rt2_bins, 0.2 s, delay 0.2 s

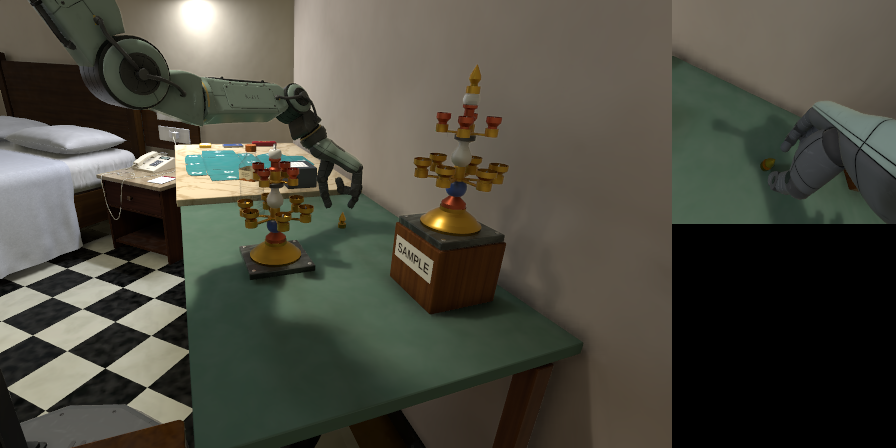R 586 401 70, 0 0 -100, 100 0 0, 22, tips 20 27 149, 20 85 150, 8 52 89, -14 48 79. Base. Camera 493 -496 366, 9 93 -37, 100 -8 5

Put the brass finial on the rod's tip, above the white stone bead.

0 131 129 120 128 128 128 220 128 133 128 128 125 128 128 128 128 128 128 128 128 128 128
